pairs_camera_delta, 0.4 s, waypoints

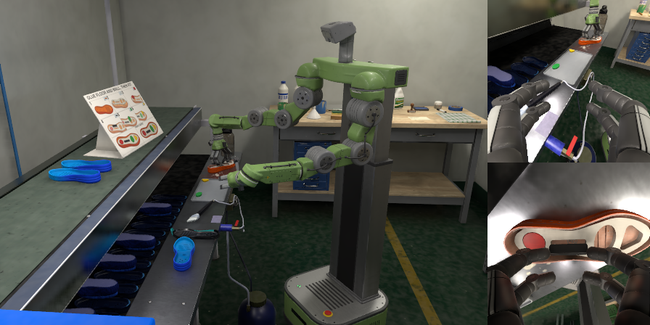R -127 9 2492, 14 97 22, 67 -25 70, 45, tips 19 -31 131, 18 31 131, -18 26 129, -18 -26 129. L -56 84 1841, -32 14 94, 93 -13 34, 55, tips 19 36 147, 18 -36 147, -18 -36 146, -18 36 147. Base. Camera 869, -1 -94 -33

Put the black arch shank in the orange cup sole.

R: position x=+1 y=-5 z=-2 rotation rx=-0.1 ry=+0.1 rz=-0.2 grip=-16 thumb thumb_x=+0 thumb_y=+3 thumb_z=+0 index index_x=+0 index_y=-3 index_z=+0 middle middle_x=+0 middle_y=+1 middle_z=+0 ring ring_x=+0 ring_y=-1 ring_z=+1 | L: position x=+0 y=+0 z=+0 grip=-1 index index_x=+0 index_y=+0 index_z=+0 middle middle_x=+0 middle_y=+1 middle_z=+0 ring ring_x=+0 ring_y=+0 ring_z=+0 | base forward=+0 left=+0 turn_left=+0.0
